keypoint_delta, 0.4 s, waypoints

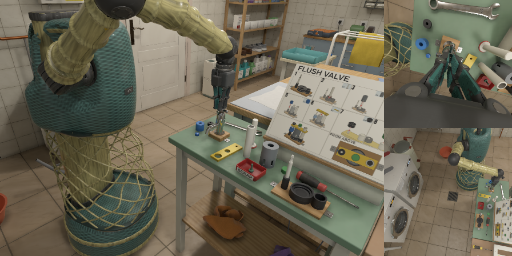R 133 426 980, 0 100 0, 72 0 -69, 8. Camera 587, 2 48 88, 100 -3 0

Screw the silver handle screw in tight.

R497500511522500503477500495
